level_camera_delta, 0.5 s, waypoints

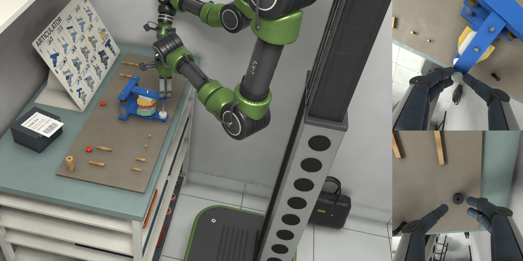R -57 1020 1531, 0 100 0, 20 0 98, 34, tips 0 -26 146, 12 25 147, -12 25 146. L -40 952 1206, 0 100 -1, -18 1 98, 15, tips 0 18 144, 12 -14 146, -12 -14 146. Base. Camera 1947, 5 68 73, 100 -8 0

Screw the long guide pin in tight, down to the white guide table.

R500500500500500500499t500500500i500500500m500500500 L502500500501625499485t500492497i500509498m500504498 B500500500
